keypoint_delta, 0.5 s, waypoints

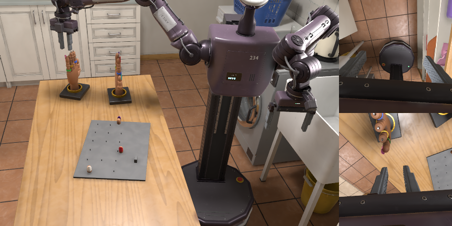R -425 664 1371, 0 99 -12, 95 -3 -31, 29. L 414 646 839, 0 100 0, -100 0 0, 110. Base. Camera 1829, 3 59 81, 100 -6 0

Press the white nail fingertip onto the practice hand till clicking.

R530563305503500525489501498 L500499500 B500500500
